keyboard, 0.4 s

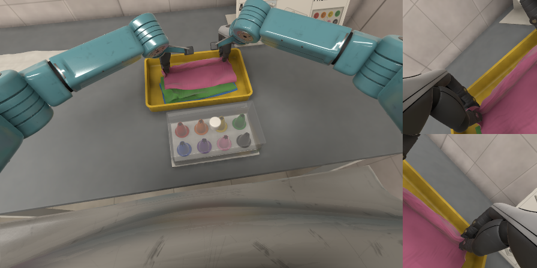R 77 487 505, 0 100 0, -20 0 98, 0, tips 17 40 125, 22 51 126, 5 49 125. L -116 490 467, 0 100 0, 17 0 -98, 0, tips 15 -30 124, 20 -44 123, 5 -41 122. Base. Head -9 66. Camera 546, 0 91 41, 100 0 0

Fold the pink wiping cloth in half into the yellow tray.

R> f1 i2 j1 L> f2 w1 i2
